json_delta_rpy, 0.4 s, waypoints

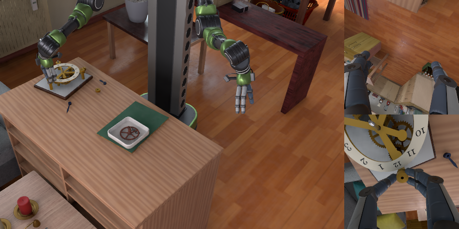R 635 -286 886, 0 0 -100, 35 94 0, 17, tips 0 -18 146, 12 16 146, -12 17 146. L 532 685 1056, 33 34 -88, -94 6 -33, 126, tips 0 75 145, 12 -74 147, -12 -74 147. Base. Camera 1762 930 2073, -67 -32 -67, -46 89 4

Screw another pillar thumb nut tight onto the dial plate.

{"right": {"position": {"x": 2.1, "y": 1.0, "z": -0.6}, "rotation": {"roll": 0.1, "pitch": 0.1, "yaw": 45.9}, "grip": 0.24, "thumb": {"thumb_x": 0.0, "thumb_y": -7.1, "thumb_z": -0.8}, "index": {"index_x": 0.0, "index_y": 7.8, "index_z": 0.0}, "middle": {"middle_x": 0.0, "middle_y": 5.5, "middle_z": 0.0}}, "left": {"position": {"x": -0.3, "y": -0.8, "z": 0.8}, "rotation": {"roll": 0.0, "pitch": -0.1, "yaw": 0.0}}, "base": {"forward": 0.1, "left": 0.5, "turn_left": 0.0}}
